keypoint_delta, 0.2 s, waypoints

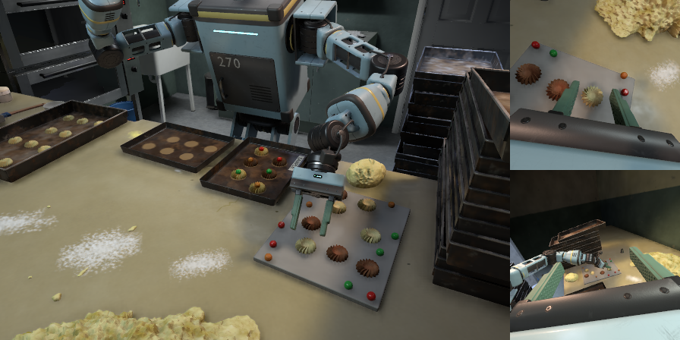R -282 33 1007, 74 7 -67, -67 -6 -74, 110. L 110 483 577, -26 66 -70, -94 1 35, 52. Base. Camera 546, 0 51 86, 100 1 0

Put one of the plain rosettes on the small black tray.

R500500500499499501499500501 L495525495500500500500500500 B501500500
